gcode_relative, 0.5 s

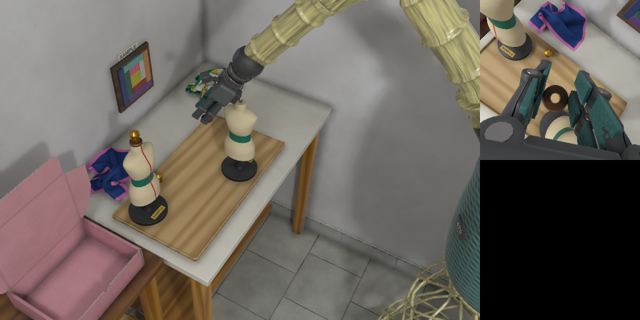R 827 -431 301, 56 -7 -83, -12 -99 0, 34. Base. Camera 695 712 1276, 1 -70 -72, -100 -3 1

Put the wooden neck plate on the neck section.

G91 G1 X-74.0 Y-36.6 Z63.0 A0.0 B0.0 C0.0 S16.5
